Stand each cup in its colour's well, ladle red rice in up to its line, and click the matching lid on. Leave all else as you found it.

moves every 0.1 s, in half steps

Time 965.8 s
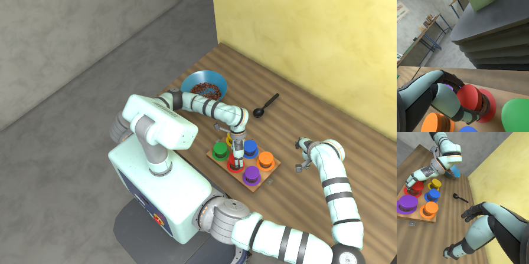C556 R554756387500600500483500598068t513499605i518580605m503580605e558717292 L497798411489599511484488598054t513494605i517428605m503428605e437760465

L497508500507500505500
L494502502
Lt499492500
L494498502499500498500
L495502504493500495500
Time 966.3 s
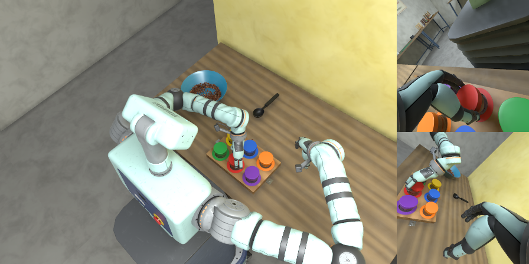C556 R554756388500600500483500598068t513499605i518580605m503580605e558717292 L496799411489599512484487598054t512494605i517428606m503428605e438759465

L495506504488500489500
L493508504484500484500
L493508504483500483500t500494500i500504500m500502500
L496504501490500488500t500498500i500501500m500501500
Lt500501500i500499500m500499500
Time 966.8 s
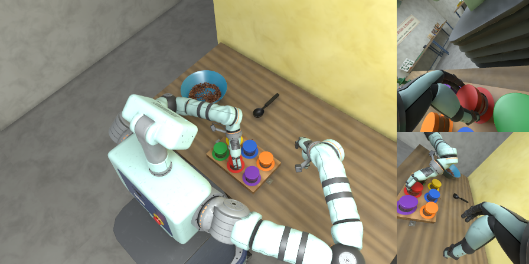C556 R554756388500600500483500598068t513499605i518580605m503580605e558717292 L496801412500600500484500599055t512495605i517428605m503428605e429767464

L499500498500500500500t500501500i500498500
Lt500502500i500498500m500498500
Lt500502500i500497500m500497500
Lt500505500i500495500m500494500
Lt500504500
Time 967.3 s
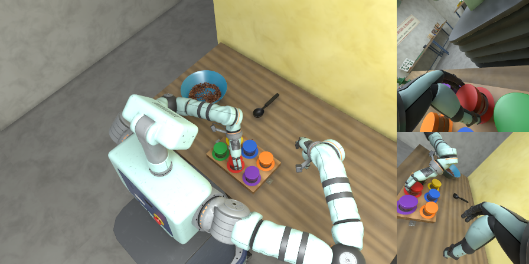C556 R554756388500600500483500598068t513499605i518580605m503580605e558718292 L496801412500600500484500599064t512499605i518423606m503423605e429767464

Li500497500
hold
L498496501
L498490501t501500500
L497482500
L497472500
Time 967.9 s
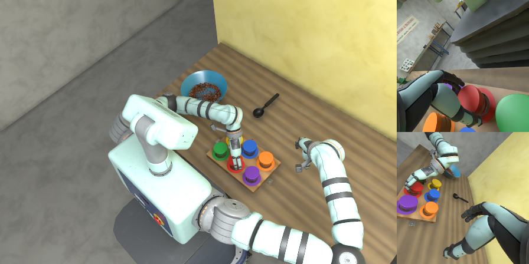C556 R554756388500600500483500598068t513499605i518580605m503580605e558717292 L496799412500600500484500599067t513501605i518421606m503421605e430766465

L498466504t500498500i500502500m500503500
L500458518500496500500t500493500i500507500m500509500
L501452536500492500500t500489500i500511500m500512500e494474521
L500462560500486500500t500490500i500511500m500512500e481478521
L503478578500480500500t500490500i500511500m500512500
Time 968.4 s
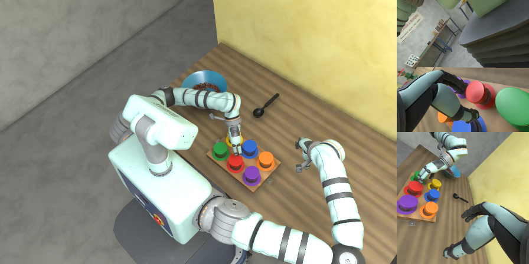C556 R554756387499600500483500598068t513499605i518580605m503580605e558718292 L497789422500600500476500597045t513490605i518432606m503434605e428759470

L504490590500476500500t500490500i500511500m500505500
L504496593500474500500t500491500i500506500m500505500
L503498591500474500500t500501500m500501500
L504498583502476499500t500497499i500505499m500505500
L503498563502482499500t500498500i500502500m500502500
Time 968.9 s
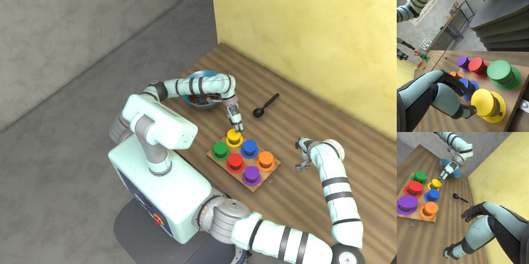C556 R554756388500600500483500599068t513499605i518580605m503580605e558717292 L499789446500600500454500589028t513483605i518442605m503441605e419756474

L500498541500488500500t500496500i500502500m500501500
L498498520t500492498i500504499m500501499
L498496504502498499500t500499500i500499500m500501500
Lm500500501
Lm500500501
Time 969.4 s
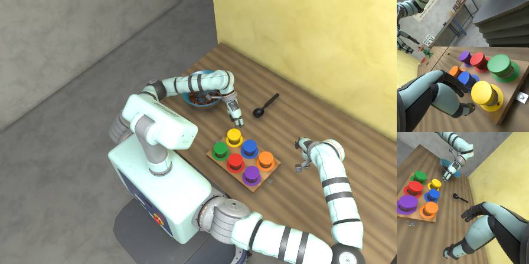C556 R554756388500600500483500599068t513499605i518580605m503580605e558717292 L499789450500600500450500587025t513479605i518442605m503442606e418755475

Lt500501500i500499500
L497500497
L493510485
L488524473
L489536468
L489542471
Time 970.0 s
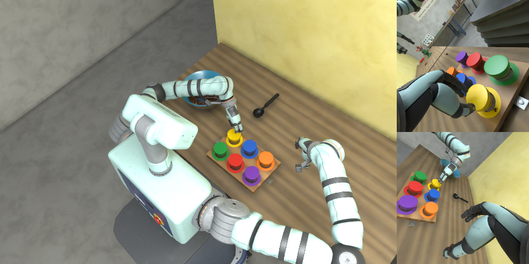C556 R554756388500600500483500598068t513499605i518580605m503580605e558717292 L497794445500600500450500587025t513480604i518442605m503442606e416759473

L490538482
L496530493
L497522497m500499500
L497522500m500498500
hold
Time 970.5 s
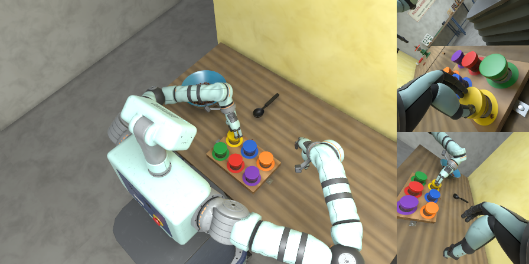C556 R554756387500600500483500598068t513499605i518580605m503580605e558718293 L497798442501600501450500587025t512482604i517444605m503444605e416761471

L497522503498500501500
Lt501495499i500501500m500501500
Lt501491499i500503500m500502500
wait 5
L496524501t501492499m500499500
L496526501t501493499i500502500
L496530501
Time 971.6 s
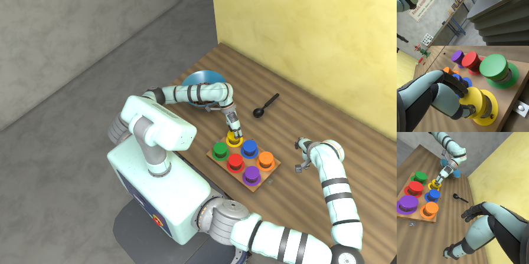C556 R554756387500600500483500598068t513499605i518580605m503580605e558718293 L497798442500600501450500587025t512482604i517444605m503444605e416761472

Lt501494499
L495528504t501491499i500502500
L495514504i500503500
L493498501m500501500e495506497
L479484484t501494499i501502500m500499500
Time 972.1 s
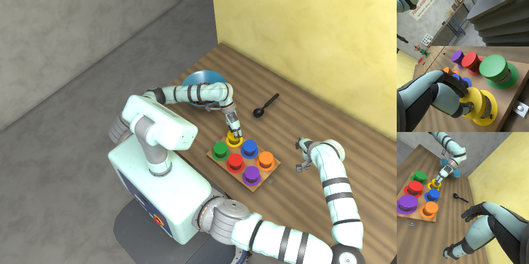C556 R555756388499600500483500599068t513499605i518580605m503580605e558718293 L496798442499600500450500587017t513475603i517446605m503444604e416762471

L461472465t500502500i501498500m500497500
L441476448t500507501i501494501m500496501
L432492437i500495501
L445510447
L463524465
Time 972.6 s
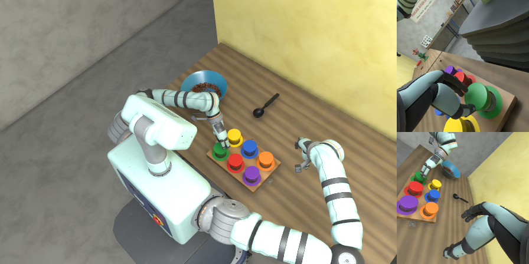C556 R554756387500600500483500599068t513499605i518580605m503580605e558717292 L482796429501600501450500587028t513481604i518441606m503441605e405762472

L482530484
L493530495
L496528498m500499500e497522487
Li500498500
L496514501t501498501i501497501
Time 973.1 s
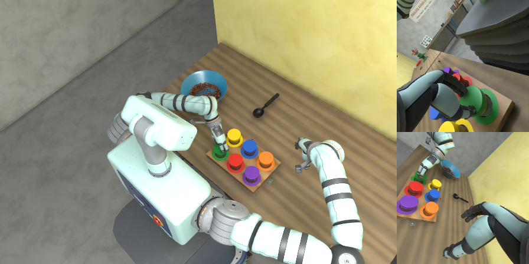C556 R554756387500600500483500598068t513499605i518580605m503580605e558718293 L481798427500600501450500587029t512483604i517442604m503442605e403765470

L499498498t501499501i501498501
L513484484t501495500i501501500m500501500
L532472463t501492499i500504500
L551478445t501500500i500499500m500499500
L561492436t500502500e583516475
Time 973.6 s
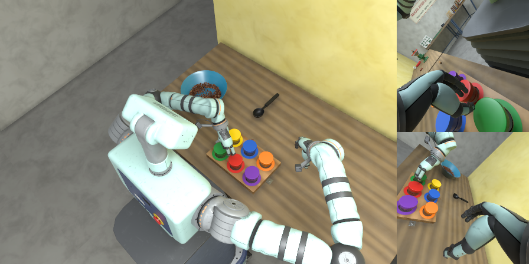C556 R554756388500600500483500599068t513499605i518580605m503580605e558718292 L490795418500600500450500587024t513479604i518442605m503441605e414764470

L552510447
L535522463t500502500
L514528483
L502528496
L497528500
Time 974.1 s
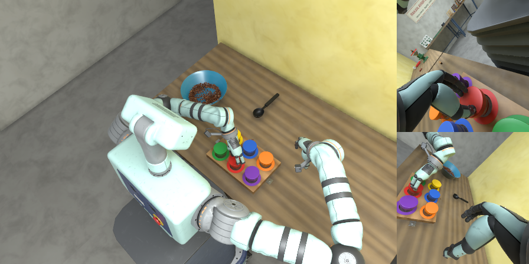C556 R554756387500600500483500598068t513499605i518580605m503580605e558717293 L497798411500600500450500587029t513483604i518442604m503441605e424768465

hold
L497514503t501494499i500501500m500500501
L500498500t501491499i500503500m500501500
L516484484
L532472466t500494499m500501500
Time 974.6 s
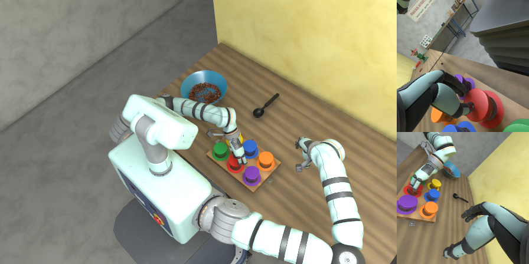C556 R554756388499600500483500599068t513499605i518580605m503580605e558718293 L500796409500600500450500587020t513476603i517445604m503442604e426768465

L547478448t499505501i500495501m500499501e567496471
L557492437m500498501e572504456
L549510446
L533522465
L514528483
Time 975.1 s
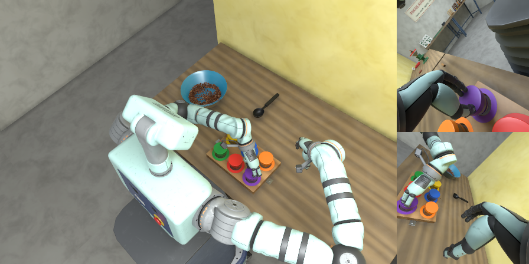C556 R554756387499600500483500599068t513499605i518580605m503580605e558717293 L512798396500600500450500587028t512482604i518441605m503441605e442768455

L500528497
L497530503t500498500
L498528501
L498514501t501497501i501497501
L502500506t501498501i501498501
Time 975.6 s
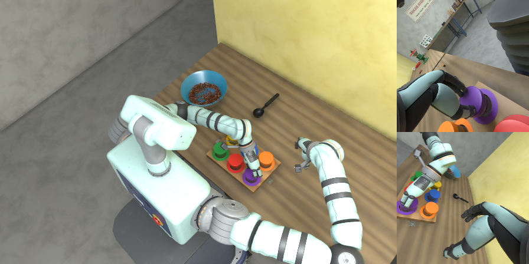C556 R554756388500600500483500598068t513499605i518580605m503580605e558718293 L512798396500600500450499587029t513483605i518442605m503441605e442768455

L517484520t501494499i500501500m500500501
L532474536t500493498i500503499m500502499
L546478553t499500500i500499500m500499500
L557492562m500499500e528482493
L549508553
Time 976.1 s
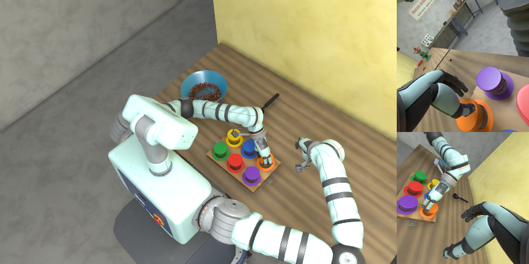C556 R554756387500600500483500599068t513499605i518580605m503580605e558717292 L524795408499600500450500587027t512480604i518441605m503441605e447763455

L532522536t500502500
L515528518
L502528506
L498528504
L498528504m500499501
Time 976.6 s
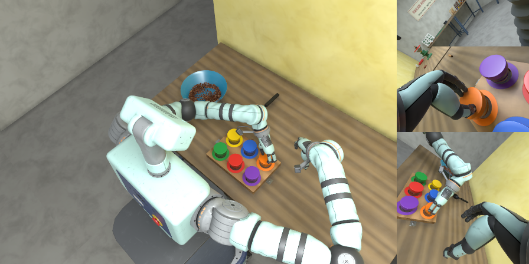C556 R553756387500600500483500598068t513499605i518580605m503580605e558718293 L528798411500600500450500587028t514482604i518441605m503441605e450763453

L498516504t499498500i500501500m500500501
L495500507t499494500i499503500m500501500
L479484522t499493499i499504499
L461474538t500494499i500504499
L441476551t500504501i500497501m500498501
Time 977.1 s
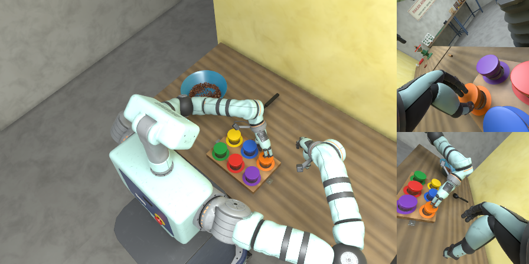C556 R555756388499600500483500599068t513499605i518580605m503580605e558718293 L523795417500600500450500587020t513475603i518444604m503442605e446763458

L432490559m500498500
L443510550
L464522535
L481528518
L492530506
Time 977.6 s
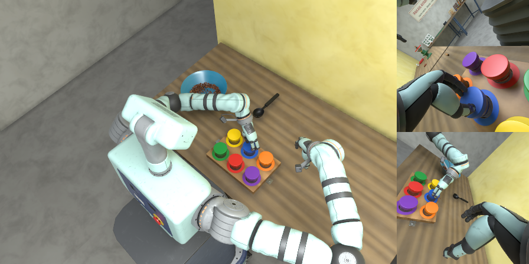C556 R554756387500600500483500598068t513499605i518580605m503580605e558717292 L513798427501600500450501587028t513480604i517440605m503440605e433764464

L495530504t500501500
hold
L495520504t500501500i501500500
L497508505
L494484508e498498504
